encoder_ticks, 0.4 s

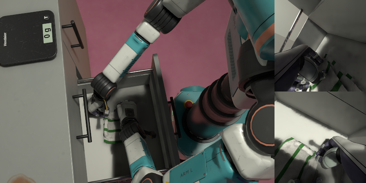R joints 34 11 -63 56 27 -48 49, 440 -7 364, -42 16 -89, 91 4 -42, 0, tips 18 47 120, 24 59 122, 4 48 123, -12 48 119, -27 50 106. L joints 46 24 -108 70 67 0 -45, 352 -7 365, 24 -10 -96, 3 100 -9, 24, tips 15 -28 122, 21 -67 123, 4 -68 123, -12 -67 119, -28 -70 108. Torso joints 260. Camera 311 282 1497, 0 -32 -95, -100 1 0
2432,2168,1337,2682,2357,1507,2604,0,18,47,120,24,59,122,4,48,123,-12,48,119,-27,50,106,2569,2320,818,2841,2806,2052,1535,24,15,-28,122,21,-67,123,4,-68,123,-12,-67,119,-28,-70,108,260

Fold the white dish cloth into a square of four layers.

2440,2166,1340,2684,2363,1497,2599,0,22,81,95,20,39,114,5,35,115,-12,48,119,-27,50,107,2569,2317,813,2836,2807,2057,1537,25,17,-28,122,20,-68,123,4,-67,123,-12,-67,119,-28,-70,108,260
